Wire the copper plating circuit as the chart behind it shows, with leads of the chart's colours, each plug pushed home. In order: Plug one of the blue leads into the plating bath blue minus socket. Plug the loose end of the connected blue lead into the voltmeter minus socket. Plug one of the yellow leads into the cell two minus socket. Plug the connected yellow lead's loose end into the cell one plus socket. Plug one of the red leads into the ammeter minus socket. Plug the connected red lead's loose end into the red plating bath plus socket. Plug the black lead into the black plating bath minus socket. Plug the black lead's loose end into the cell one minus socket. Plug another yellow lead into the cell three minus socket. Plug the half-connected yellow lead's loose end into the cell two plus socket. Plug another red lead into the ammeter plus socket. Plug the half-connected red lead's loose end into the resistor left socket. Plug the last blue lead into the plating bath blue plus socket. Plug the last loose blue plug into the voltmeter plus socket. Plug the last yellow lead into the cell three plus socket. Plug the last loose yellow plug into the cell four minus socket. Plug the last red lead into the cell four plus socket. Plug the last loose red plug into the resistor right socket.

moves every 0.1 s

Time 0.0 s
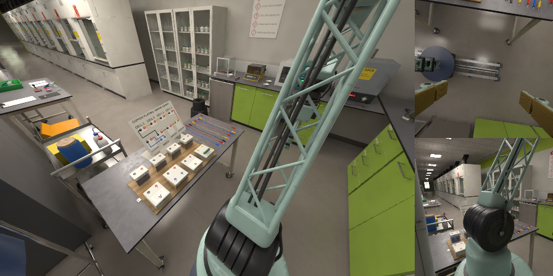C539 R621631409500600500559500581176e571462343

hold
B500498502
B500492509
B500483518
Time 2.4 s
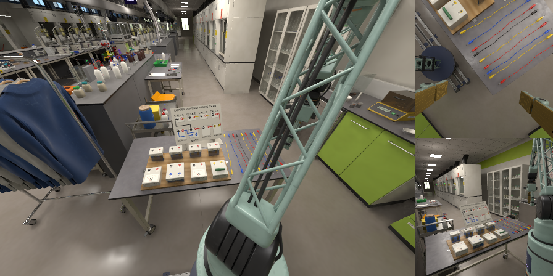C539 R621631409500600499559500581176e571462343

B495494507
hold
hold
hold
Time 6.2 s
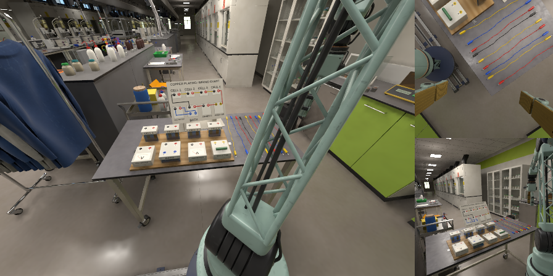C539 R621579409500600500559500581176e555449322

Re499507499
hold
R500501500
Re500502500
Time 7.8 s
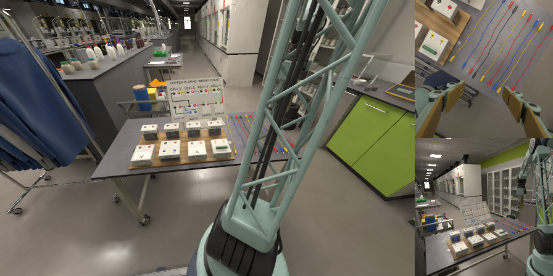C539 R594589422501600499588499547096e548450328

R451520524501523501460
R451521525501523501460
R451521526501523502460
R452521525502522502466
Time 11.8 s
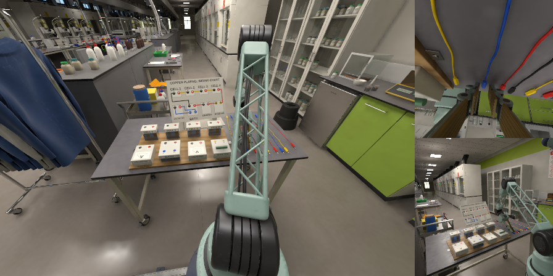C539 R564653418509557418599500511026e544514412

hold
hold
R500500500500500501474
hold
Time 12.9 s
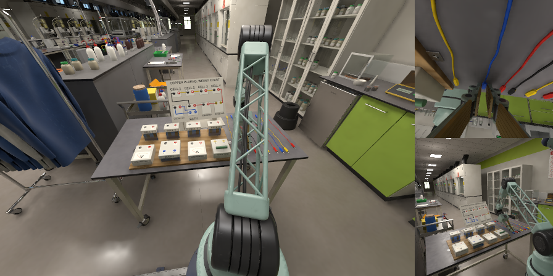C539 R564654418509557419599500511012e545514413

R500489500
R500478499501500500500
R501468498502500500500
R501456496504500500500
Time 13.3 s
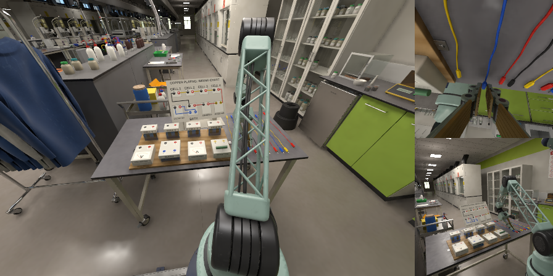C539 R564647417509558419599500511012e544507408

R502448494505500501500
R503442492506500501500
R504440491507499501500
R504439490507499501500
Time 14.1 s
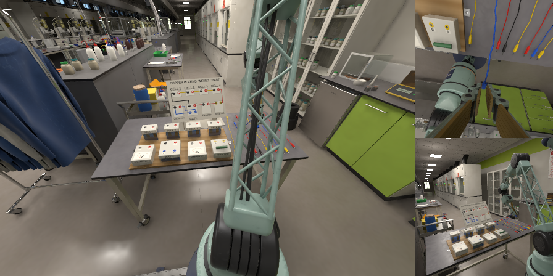C539 R567595410508577437599500513012e540467366

R502442498508499501500
R501451510509500501500
R499462523511500501500
R496475540513500502500
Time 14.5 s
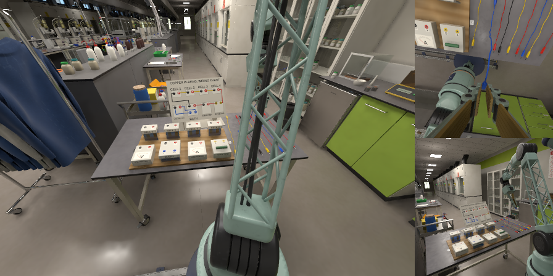C539 R567573414507586450599500514012e538457349

R494483551515500502500
R493489559517500502500
R493491561518500502500
R493491562519500503500
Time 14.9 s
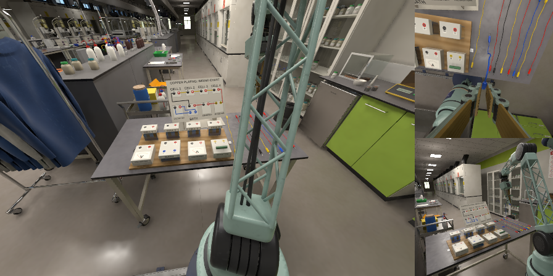C539 R564567436505595469599500514012e537457350

R493490562520500503500
R493491556519500502500
R494492548517500502500
R496495536513500502500
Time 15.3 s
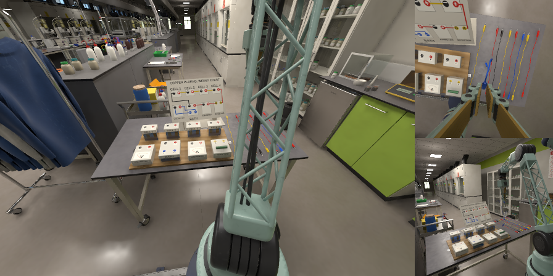C539 R561562459501600492599500514012e537458352

R497497524509500501500
R498500513
R499501505503500500500
hold
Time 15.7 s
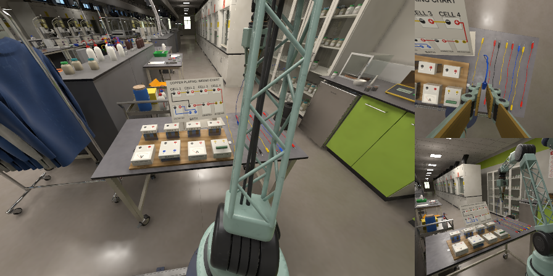C539 R560561466501600500599500514012e537458352

hold
hold
R500500500
hold
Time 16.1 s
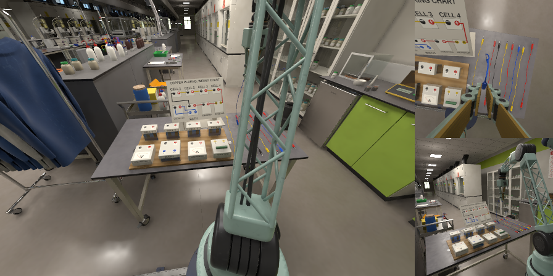C539 R560561466500600501599500514012e537458351

hold
R500490500
R499476500
R498457498499499500500
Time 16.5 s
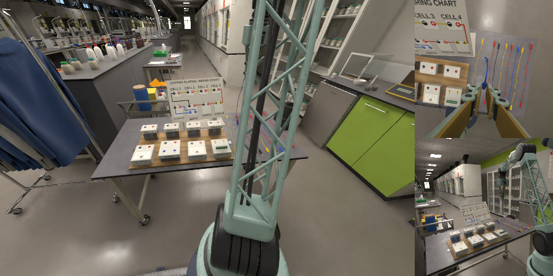C539 R560557466500600501599500514012e537458350

R495444496
R491434493497498500500
R488429489497497500500
R484432486495496500500
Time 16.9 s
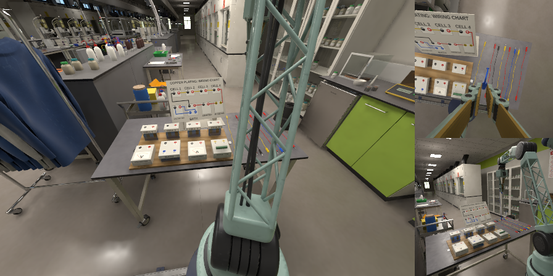C539 R557530463501600499599499517012e535456348

R480438482494496500500
R475454479493495499500
R471469475492493499500
R467484472492492499500
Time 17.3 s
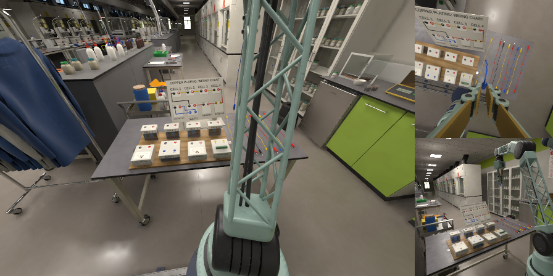C539 R547509454503600493597499525012e531455347

R463496471492491499500
R457501470493490499500
R451501471494489499500
R447499471494488499500
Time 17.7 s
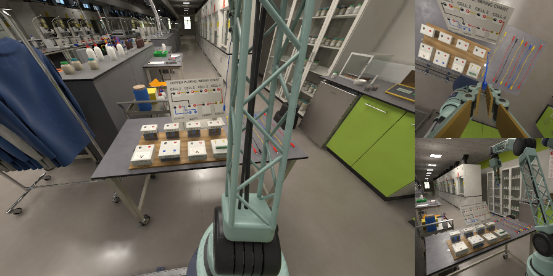C539 R529508441508599485592499539012e522452339

R444500472495487499500
R441500474496486500500
R439500477497485501500
R439500481498485502500
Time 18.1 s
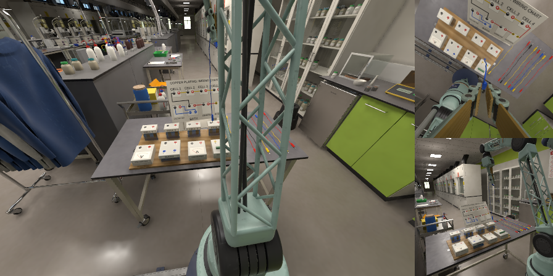C539 R505507430515597483582498557012e513449331

R437501484498485503500
R435501488500485503500
R434501491501484504500
R433500493501483505500
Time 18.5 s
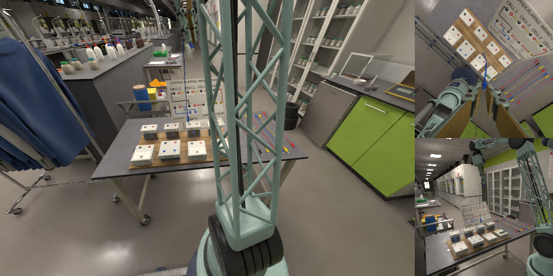C539 R482508425518597486569498573012e504448327

R432501495502483506500
R432501496502483507500
R432501496502483507500
R432501497501483506500
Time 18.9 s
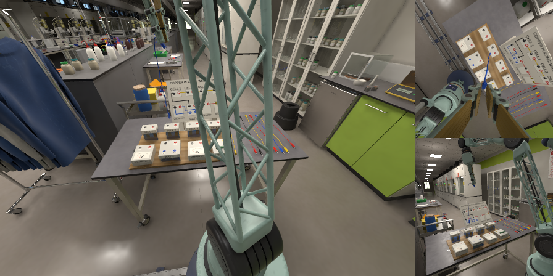C539 R450507422515599494545499589012e494450327

R431502497501483506500
R431502497501483507500
R432501496501483507500
R432501496501483507500
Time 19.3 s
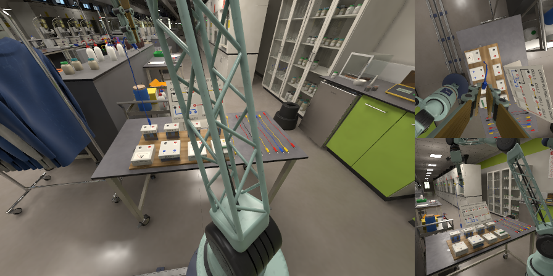C539 R421507420510599498522500598012e482454331

R432501496500483507500
R434501497500483506500
R437503497500484506500
R443511497499486506500
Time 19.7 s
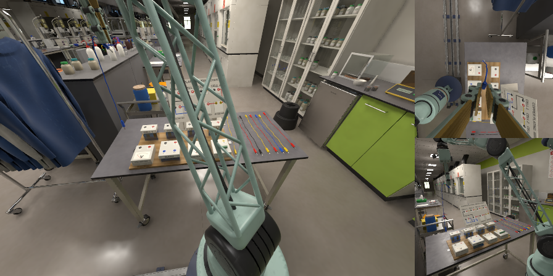C539 R397507418505600500500500600012e467461336

R448520497499487506500
R453534498499488505500
R458545498500490504500
R464554499500491504500
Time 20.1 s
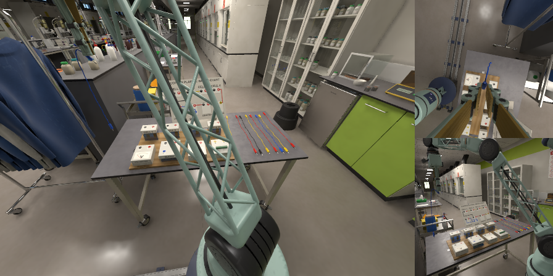C539 R374520416500600499480501598013e457466339

R470557498500492504500
R476556499500494504500
R480550499500495504500
R486538500
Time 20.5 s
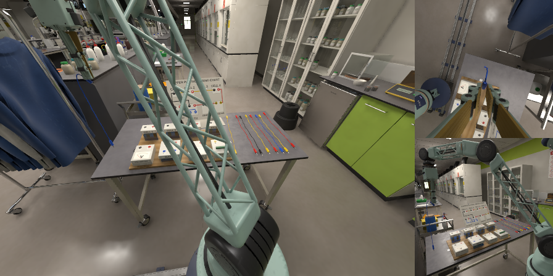C539 R363543415497600498470501596012e453468339

R492525500501498502500
R496513500
hold
R500500500500500501500
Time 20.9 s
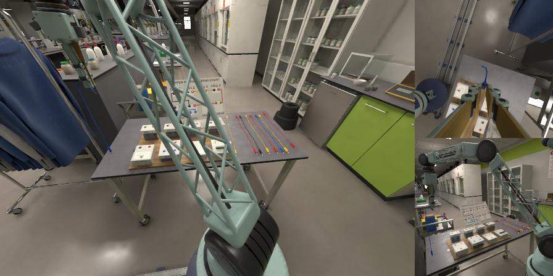C539 R360550415496600498469500595012e453468339

hold
hold
hold
hold
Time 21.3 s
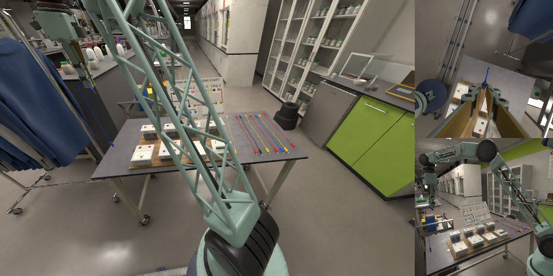C539 R361550415495600498469500595013e453468339

hold
R505502501
R512505503
R522508505
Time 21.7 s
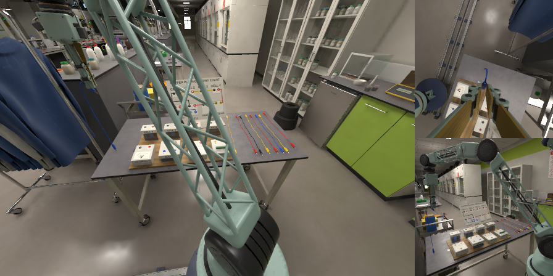C539 R362551416496600498469500595013e455467339

R531512507500500501500
R542516510499500502500
R550518511499500504500
R554520512498500506500
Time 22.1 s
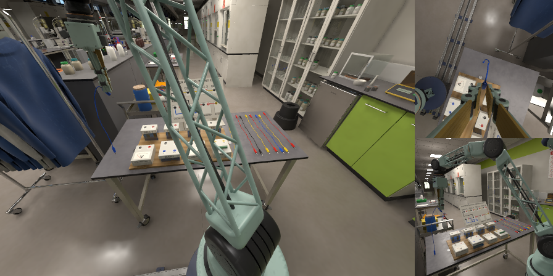C539 R379558420492600497468500595013e467461337

R557521510498500508500
R557525506497500509500
R555528499497500509500
R552533491497500508500
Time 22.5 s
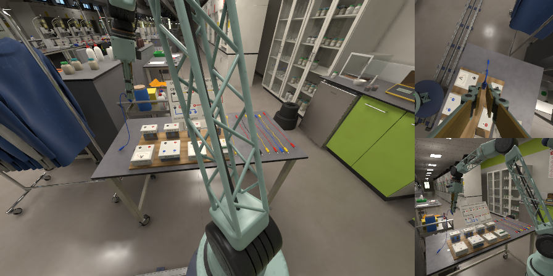C539 R403569422477597493468500595013e485454334

R550537484497500508500
R545540479497500508500
R542541475497500508500
R537544472496500508500
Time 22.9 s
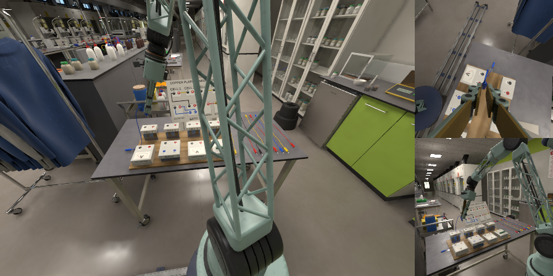C539 R423586414462592489469499595013e498450330

R534546469496500508500
R531547469496499507500
R529546469496499507500
R524544474497499506500
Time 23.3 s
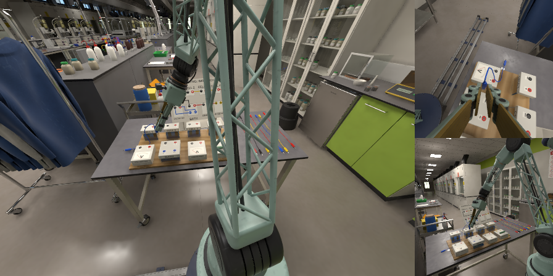C539 R437606401450585485469499595013e504451334

R519542480497499504500
R512535487498499501500
R506529494499499500500
R502519497
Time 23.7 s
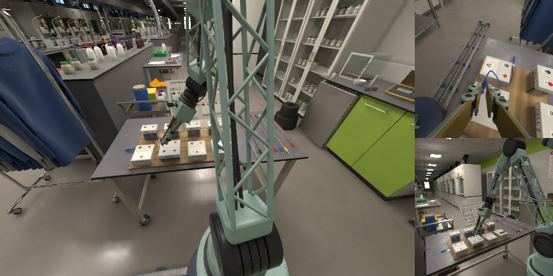C539 R442622395445582482469500595013e505455345

R500512499
hold
hold
R500500500
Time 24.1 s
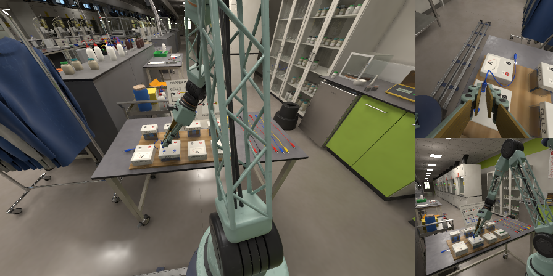C539 R442625395446582482468500595013e504456348

hold
hold
R500502500
R500504500500500501500
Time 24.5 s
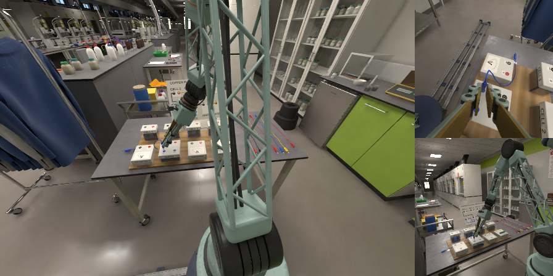C539 R442625395446582482468500595013e504457348

R500507500501500501500
R500508499501500501500
R500509499
R500508500
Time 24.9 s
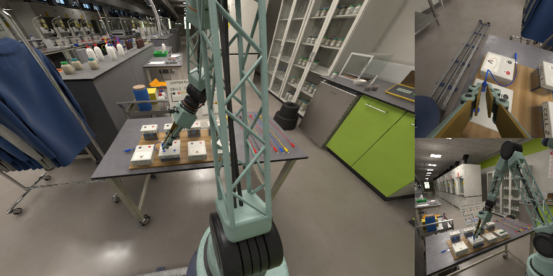C539 R442628395445581483468499595013e504458351

R500508500
R500509500
R500510500
R500510500
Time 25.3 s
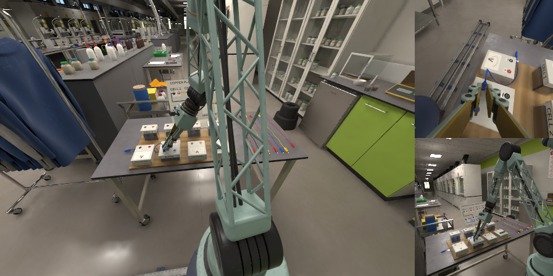C539 R442631395444581483468499595012e503460354

R500510500
R500508500
R500507500
hold
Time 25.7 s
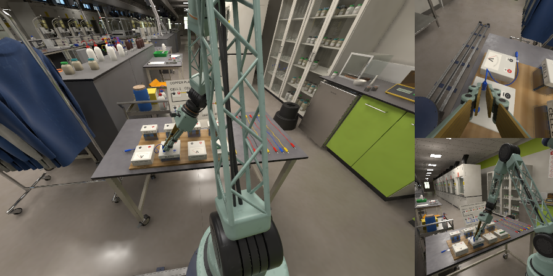C539 R442633395443580482468498595013e503461356

hold
hold
hold
hold
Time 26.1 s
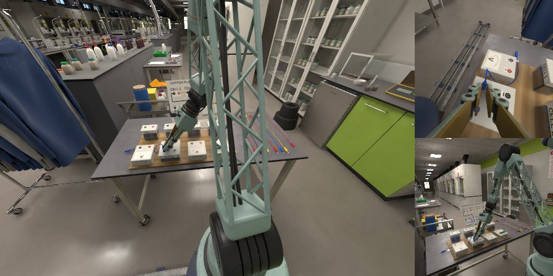C539 R442633395443580482468498595012e503461356

hold
hold
hold
hold
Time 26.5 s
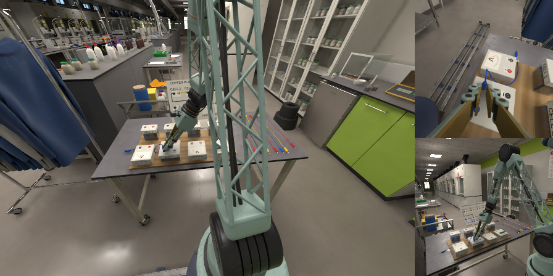C539 R442633395443580482468498595012e503461356

hold
hold
hold
hold
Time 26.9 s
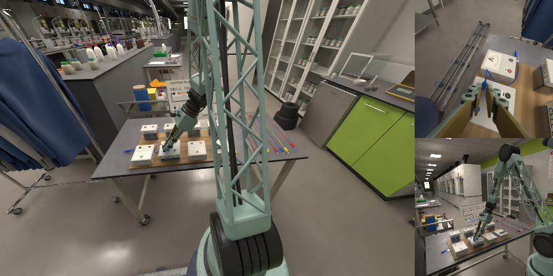C539 R442633395443580482468498595012e503461356

hold
hold
R500504500
R500501500501500498513
